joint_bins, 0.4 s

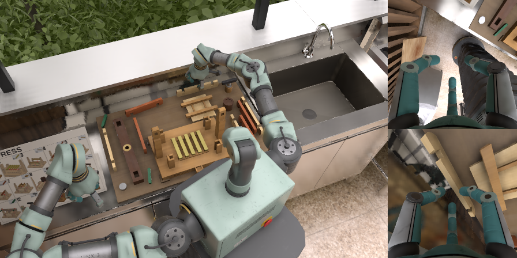R joints 90 33 -110 51 -106 74 76, 688 -357 77, 23 -7 -97, -21 97 -12, 33, tips 0 -24 147, 22 12 146, -22 12 146. L joints 122 72 -94 129 -113 131 -37, 324 337 308, 0 0 -100, 65 -76 0, 56, tips 0 35 147, 31 -18 147, -31 -18 147. Torso joints 404. Base. Camera -245 350 1352, 46 -34 -82, -59 -81 0

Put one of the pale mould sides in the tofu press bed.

121 126 130 124 128 122 129 29 128 131 128 123 125 128 132 125 128 128 128 128 128 128 128 128 100 128 128 128 128 128 128 128 128 128 128 128 128 128
